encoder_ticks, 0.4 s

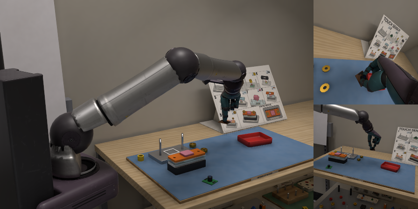R joints 37 60 50 56 -17 50 -44, 730 -78 141, -1 1 -100, 81 59 0, 3, tips 15 34 124, 16 60 125, 7 45 63, -10 42 56, -22 41 51. Torso joints 688. Base. Camera -470 -787 571, 72 64 -26, 66 -75 -1
2467,2736,2621,2689,1849,2615,1552,3,15,34,124,16,60,125,7,45,63,-10,42,56,-22,41,51,688,0,0,2048

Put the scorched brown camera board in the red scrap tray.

2312,2837,2414,2468,1807,2533,1878,0,16,45,121,18,50,121,7,45,63,-10,42,56,-21,41,51,688,0,0,2048
